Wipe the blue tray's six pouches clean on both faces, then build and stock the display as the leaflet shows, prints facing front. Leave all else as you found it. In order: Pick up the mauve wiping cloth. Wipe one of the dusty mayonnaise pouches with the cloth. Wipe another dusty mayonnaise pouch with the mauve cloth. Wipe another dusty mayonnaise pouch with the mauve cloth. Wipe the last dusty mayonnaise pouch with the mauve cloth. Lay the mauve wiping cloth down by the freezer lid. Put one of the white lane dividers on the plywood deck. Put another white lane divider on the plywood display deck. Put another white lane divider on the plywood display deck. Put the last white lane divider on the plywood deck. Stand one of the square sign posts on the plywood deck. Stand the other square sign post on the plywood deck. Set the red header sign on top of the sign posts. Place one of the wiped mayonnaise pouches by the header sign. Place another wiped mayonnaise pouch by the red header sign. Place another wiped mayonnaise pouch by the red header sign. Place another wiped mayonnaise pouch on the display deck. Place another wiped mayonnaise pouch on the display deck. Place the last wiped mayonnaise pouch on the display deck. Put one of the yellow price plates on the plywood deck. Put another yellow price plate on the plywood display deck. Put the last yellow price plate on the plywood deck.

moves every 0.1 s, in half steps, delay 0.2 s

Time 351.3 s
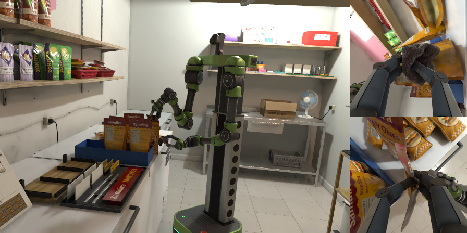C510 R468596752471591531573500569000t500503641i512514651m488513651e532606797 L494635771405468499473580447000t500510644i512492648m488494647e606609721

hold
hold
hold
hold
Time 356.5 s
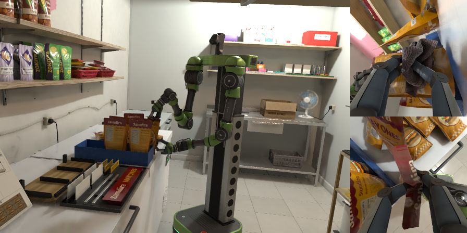C510 R468597752471591531573500568000t500512634i512517652m488516652e532606798 L475638757405467498473580446000t500510644i512492648m488494647e600609725

L482388503500496500500
L474428515500494500500
L477496522499494502500
L482560524499494502500
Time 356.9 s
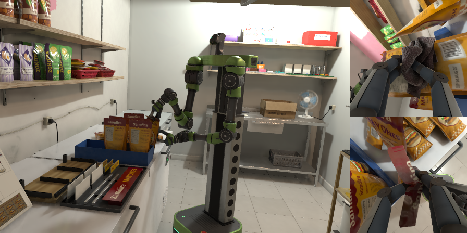C510 R468596752471590531573500568000t500513633i512516652m488516652e532606798 L473620757405468498474580446000t500510644i512492648m488494647e603609723

L494608516
L508634506500500500500
L521612494500504500500
L527570483500506500500
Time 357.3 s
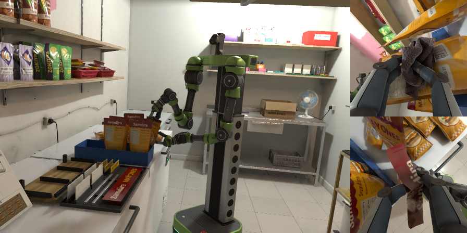C510 R468597752471591531573500568000t500513632i512517652m488517652e532606798 L471633760406467495475580445000t500510644i512492648m488494647e597608728

L526500478500506500500
L521438478500506500500
L507388485
L495366491500500500500
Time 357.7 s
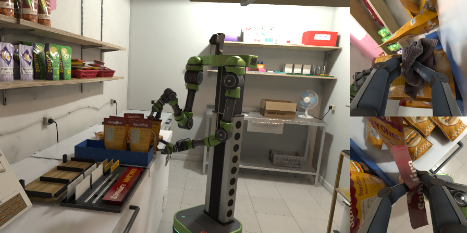C510 R468597752471591531573500568000t500513633i512516651m488517652e532606798 L475638757405467499473580446000t500510644i512492648m488494647e600609725

L482388503500496500500
L476428514499494502500
L477496522499494502500
L484560523499494502500
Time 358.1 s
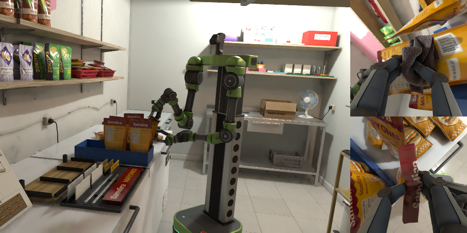C510 R468596752471591531573500568000t500512633i512516651m488516652e532606798 L473620757405468498474580446000t500510644i512492648m488494647e603609724

L496608517
L509634505
L519612492500504500500
L526570485500506500500
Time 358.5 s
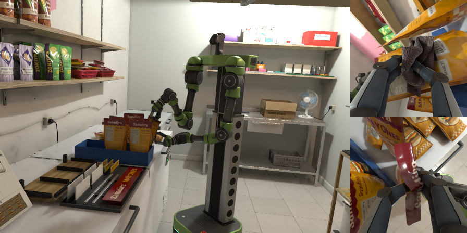C510 R468597752471591531573500568000t500513633i512516651m488516652e532606798 L471633759406467495475580445000t500510644i512492648m488494647e596608728

L525500479500508500500
L521438478
L508388484
L492366491500500500500
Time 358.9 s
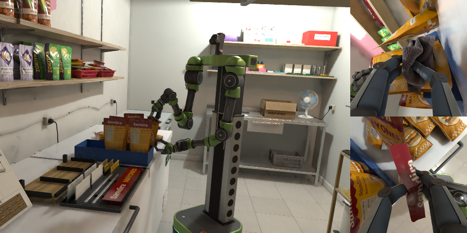C510 R468596752471591531573500568000t500514632i512517651m488516652e532606798 L474638757406467499473580447000t500510644i512492648m488494647e600609725

L482386503500498500500
L476428514500494500500
L478496521499494502500
L484560523499494502500
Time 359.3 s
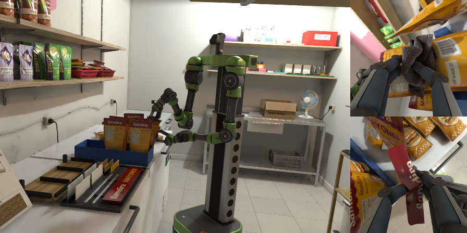C510 R468596752471591531573500568000t500514632i512516651m488517652e532606798 L472620756405468498474580447000t500510644i512492648m488494647e603609723

L496608517
Rt500498506 L508632506
Rt500497507 L517610496500502500500
L521570494500504500500
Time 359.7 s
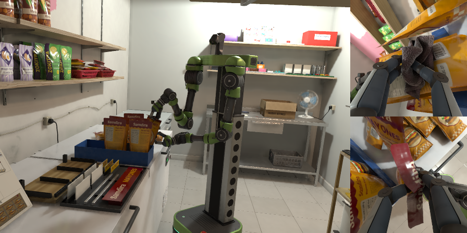C510 R468597752471591531573500568000t500515630i512516651m488517652e532606798 L470633759406467495475580446000t500510644i512492648m488494647e597608728

L531528507
L544500526
L563480537501498493500
L581468533504492483500
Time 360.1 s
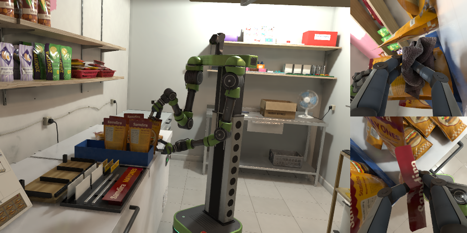C510 R468597752471591531573500568000t500513632i512518652m488518652e532606798 L475641760406467497474580446000t500510644i512492648m488494647e597608728

L590464510507486469500
Rt500500504 L591466481509480458500
L589468462509476451500
L585468453511476449500
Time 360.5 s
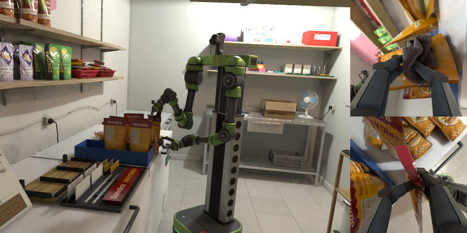C510 R468597752471591531573500568000t500513633i512516651m488519652e532606798 L488636762402481489489585448000t500511645i512492648m488494647e606609721

L576472459511478455500
L561478467509482464500
Rt500504500 L541486479505488475500
hold
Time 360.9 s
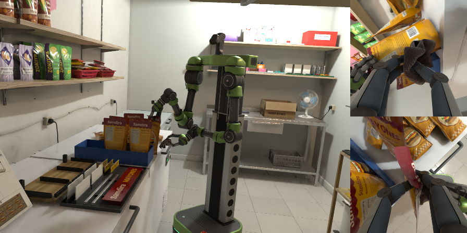C510 R468597752471591531573500568000t500509638i512515651m488518652e532606798 L501633755403508477519587454000t500511645i512493647m488494647e612608715

hold
Rt500507497
hold
hold
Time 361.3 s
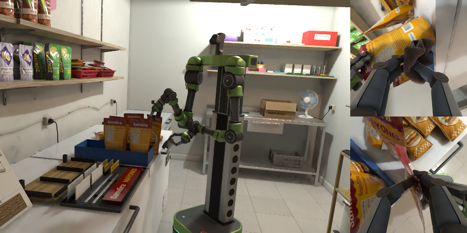C510 R468597752471591531573500568000t500506640i512514651m488515652e532606798 L503632753404514475525586455000t500511645i512493647m488495647e613608714

hold
hold
hold
hold
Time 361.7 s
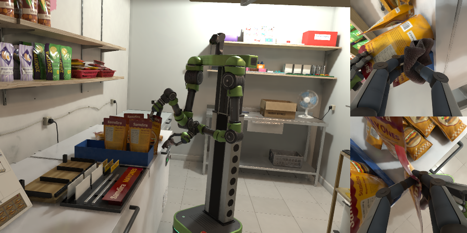C510 R468597752471591531573500568000t500505640i512515651m488514651e532606798 L503632753404514474525586455000t500511645i512493647m488495647e613608714

hold
hold
hold
hold
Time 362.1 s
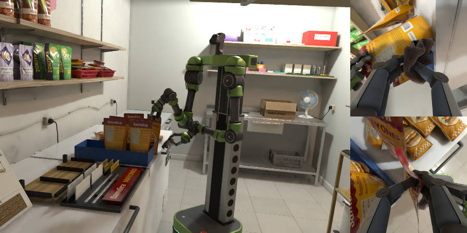C510 R468597752471591531573500568000t500505640i512514651m488514652e532606798 L503632753404514474525586455000t500511645i512493647m488495647e613608714

hold
hold
hold
hold
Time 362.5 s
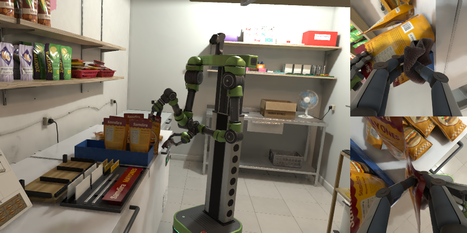C510 R468597752471591531573500568000t500504641i512514650m488514651e532606798 L503632753404514474525586455000t500511645i512493647m488495647e613608714

hold
Rt500514492
hold
hold
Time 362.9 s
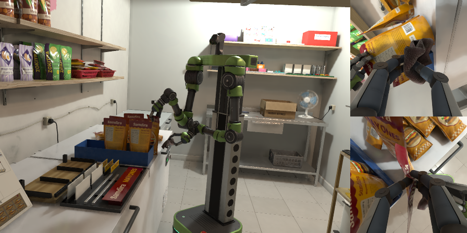C510 R468597752471590531573500568000t500498644i512511649m488511650e532606798 L503632753404514474525586455000t500511645i512493647m488495647e613608714

Rt500519489
Ri500478490
hold
hold
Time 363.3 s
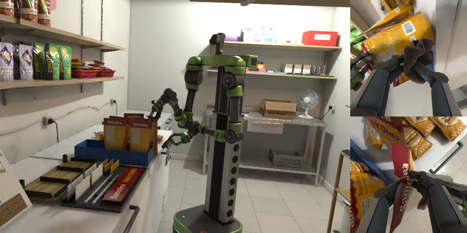C510 R468597752471590531573500568000t500494646i512508647m488508649e532606798 L503632753404514474525586455000t500511645i512493647m488495647e613608714

Rt500524486i500482492
Rm500483492
Rm500484492
Ri500487495
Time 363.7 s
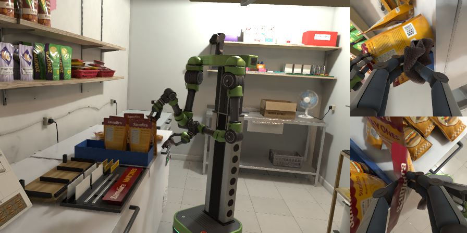C510 R468597752471590531573500568000t500489648i512502644m488503647e532606798 L503632753404514474525586455000t500511645i512493647m488495647e613608714

hold
hold
hold
hold
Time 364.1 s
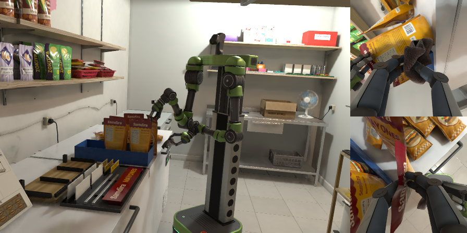C510 R468596752471591531573500568000t500490648i512500645m488503646e532606798 L503632753404514474525586455000t500511645i512493647m488495647e613608714

hold
hold
hold
hold
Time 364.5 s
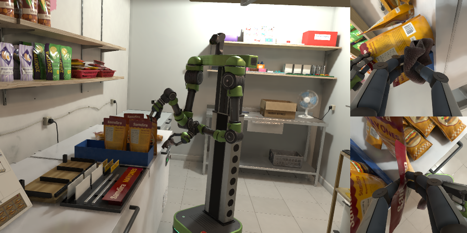C510 R468596752471591531573500568000t500489648i512501645m488503646e532606798 L503632753404514474525586455000t500511645i512493647m488495647e613608714

hold
hold
hold
Ri500485492
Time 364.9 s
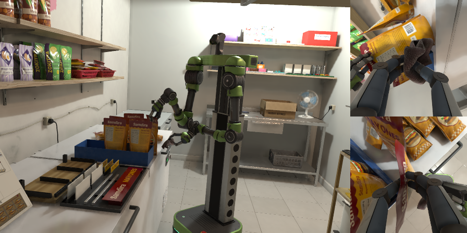C510 R468596752471591531573500568000t500490648i512503647m488506648e532606798 L503632753404514474525586455000t500511645i512493647m488495647e613608714

Rm500479489
hold
Rt500522488
hold
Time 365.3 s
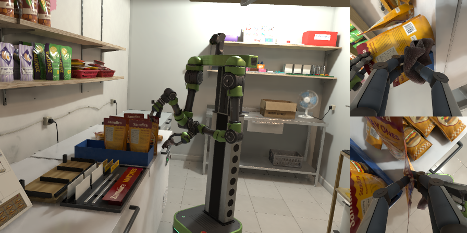C510 R469596752471591531573500568000t500496645i512509649m488511650e532606798 L503632753404514474525586455000t500511645i512493647m488495647e613608714

Rt500519490i500478489
hold
hold
hold
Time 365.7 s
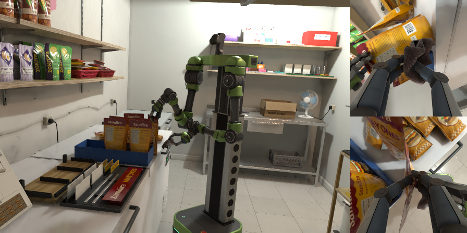C510 R469596752471591531573500568000t500499643i512511650m488512650e532606798 L503632753404514474525586455000t500511645i512493647m488495647e613608714

hold
R503500500
R503512500t500513493i500476488
Rt500502498i500485492m500483491
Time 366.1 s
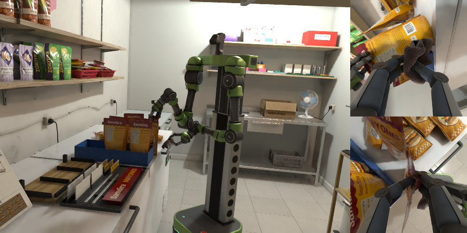C510 R468597752471591531573500568000t500502641i512512650m488513651e532606798 L503632753404514474525586455000t500511645i512493647m488495647e613608714

Rt500480505i500502496m500501494
Rt500468506i500514497m500512496
Rt500470505i500518498m500517497
Rt500478502i500517499m500517500
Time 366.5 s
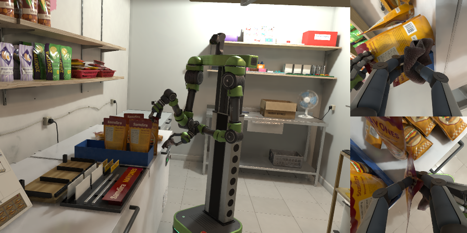C510 R469598752471591531573500568007t500489643i512514647m488513646e533607799 L503632753404514474525586455000t500511645i512493647m488495647e613608714

R502500501t500491501i500508500m500509500 L502498501
Rt500497500
Rm500501500
Rt500501500i500499500
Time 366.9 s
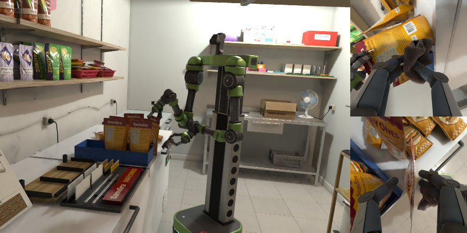C510 R469598752471591531573500568043t500469646i512530647m488529647e533607799 L503632753404514474525586455000t500511645i512493647m488495647e613608714

hold
hold
hold
hold
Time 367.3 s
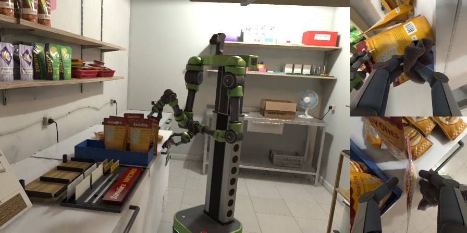C510 R469598752471591531573500568042t500470646i512529647m488529647e533607799 L503632753404514474525586455000t500511645i512493647m488495647e613608714

hold
hold
hold
hold
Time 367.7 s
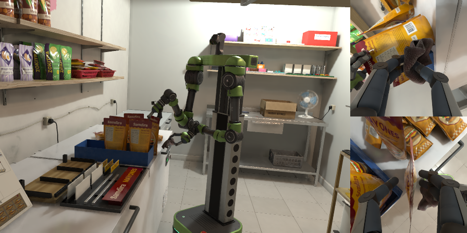C510 R469598752471591531573500568042t500470646i512529647m488529647e533607799 L503632753404514474525586455000t500511645i512493647m488495647e613608714

hold
hold
hold
hold
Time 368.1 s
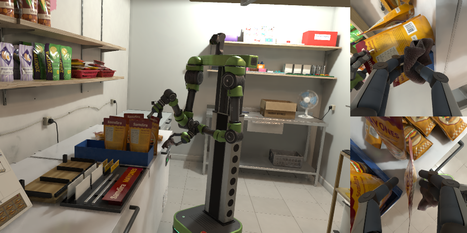C510 R469598752471591531573500568042t500470646i512529647m488529647e533607799 L503632753404514474525586455000t500511645i512493647m488495647e613608714

hold
R505474497505500504500
R510446490509500508500 L504498498
R516414484513500513500 L517496480
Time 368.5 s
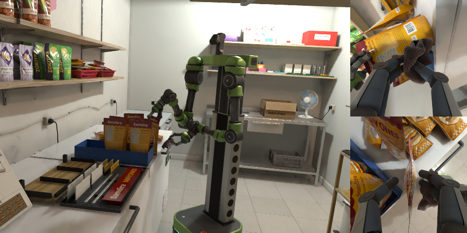C510 R469597752471590532573500568042t500470646i512529647m488529647e532606798 L503632753404514474525586455000t500511645i512493647m488495647e613608714

R518396481516500516500 L533494454502498501500
R517386483517500517500 L541492422506488502500
R507386488517500517500 L537488396515476504500
R469412506514500514500 L509486385526460506500
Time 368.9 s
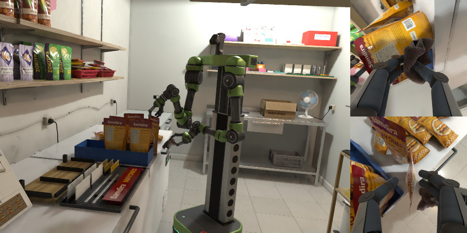C510 R471579749462584540573500568042t500470646i512529647m488529647e528603786 L508631745405514472526587457000t500511645i512493647m488495647e617607710

R427444528508502512500 L479484384535444511500
R396474551504502511500 L458484388539434512500
R381490565500502510500 L449486388541430513500
R382496574498502509500 L452486385543430514500
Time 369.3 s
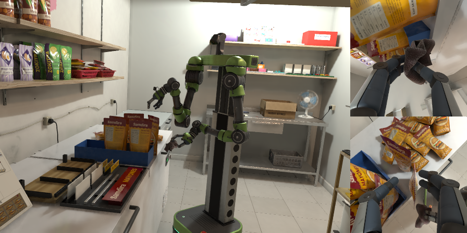C510 R462570752458579544573502568042t500470646i512529647m488529647e522599779 L506629727415516451530593480000t500511645i512494647m488494647e621607712

R387496578498502509500 L458484378543428517500
R393496583497504510500 L466484371542428519500
R399494588497504510500 L473484366539428519500
R404496594495504512500 L480484364537428521500
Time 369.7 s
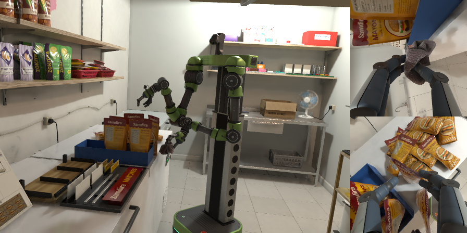C510 R442570764455578544574506567042t500470646i512529647m488529647e514599785 L498627706439525425522596514000t500511645i512494647m488494647e611608721

R407494600495504512500 L487484362536428522500
R413494605495504512500 L494482360535430524500
R420492610495506512500 L501482361534430525500
R429492615495506512500 L509480360532432527500
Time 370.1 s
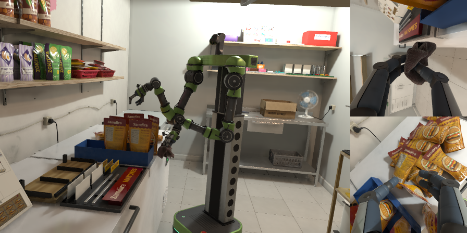C510 R425569780451576543576512564042t500470646i512529647m488529647e508599794 L496625682469537413499592540000t500511645i512494646m488494647e598608723

R435490617494508513500 L516480358531432525500
R442490621496508515500 L523480359528432526500
R447488624496508515500 L530478359528434526500
R454488628496508515500 L539478361527436527500
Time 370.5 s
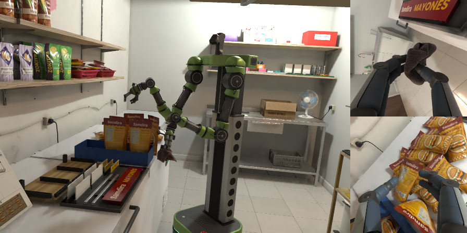C510 R413568800448574543577519561042t500470646i512529647m488529647e504599803 L498622659497551414469581549000t500511645i512495646m488494647e585607718

R461486629496510515500 L546476362526436529500
R470484631494510516500 L554474366524438528500
R476484633494512516500 L560474368522438526500
R483484634496512517500 L566472373521440528500
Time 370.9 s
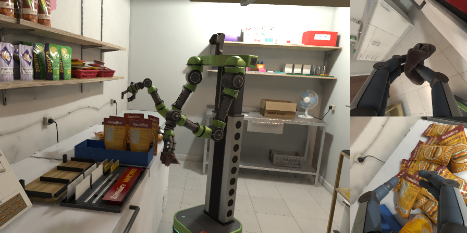C510 R405566821444571543578527556042t500470646i512529647m488529647e503599812 L505619636518565426439566544000t500511645i512495646m488494647e577603708

R489482636496512517500 L572470375520440529500
R496482634496512517500 L578468377518442528500
R502482629497512516500 L582468381518444528500
R506484609499510514500 L589466386517446527500
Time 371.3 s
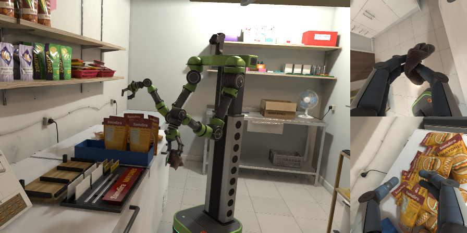C510 R403563844441567545579536550042t500470646i512529647m488529647e503599821 L517615615530577444418551526000t500511645i512495646m488494647e573599695

R507486583498508512500 L595466391516446528500
R505490551499506507500 L599464395516446528500
L604462399513448529500
L609460406513450529500
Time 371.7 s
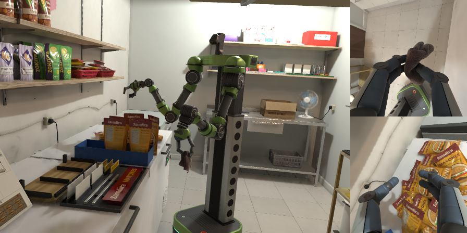C510 R403561859439563547579542545042t500470646i512529647m488529647e504599826 L531610597532587462406535502000t500511645i512495646m488494647e575594681

L612460411511452527500
L617458418511452527500
L620458423510452529500
L623456430508454528500
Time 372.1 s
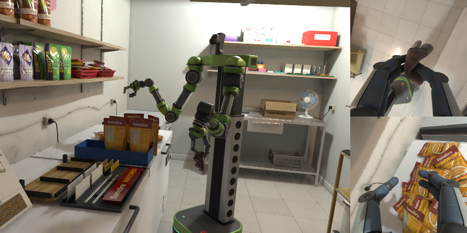C510 R403561860439563548579542545042t500470646i512529647m488529647e504599827 L552603580525594479405519474000t500511645i512495646m488494647e582588669

L626454435508454528500
L628454439507456526500
L624456444507458526500
L605462454505466522500
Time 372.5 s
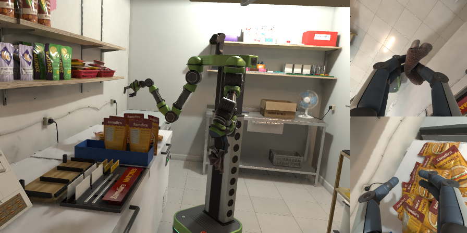C510 R403561860439563548579542545042t500470646i512529647m488529647e504599827 L570597570515598488412508453000t500511645i512495646m488494647e592583659

L582470467504472517500
L551480482
hold
hold
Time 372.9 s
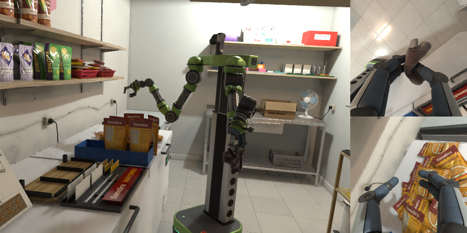C510 R403561860439563548579542545042t500470646i512529647m488529647e504599827 L584591563506600493421500439000t500511645i512495646m488494647e600578653

hold
hold
hold
L502498501502498501500
